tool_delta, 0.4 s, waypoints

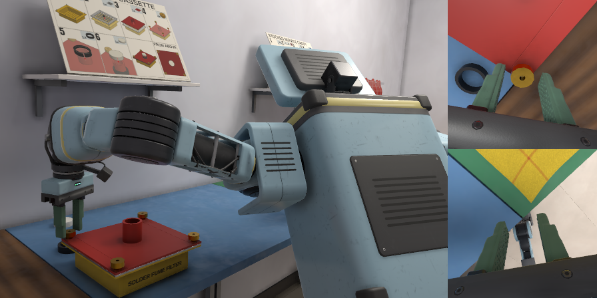R 400 320 1271, 1 100 0, 97 -1 26, 35. L -336 316 795, -1 100 0, -33 0 -94, 41. Base. Camera 410, 1 15 99, 100 -4 0

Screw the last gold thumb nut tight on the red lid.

R500500500 L500500500500500473500 B500500500
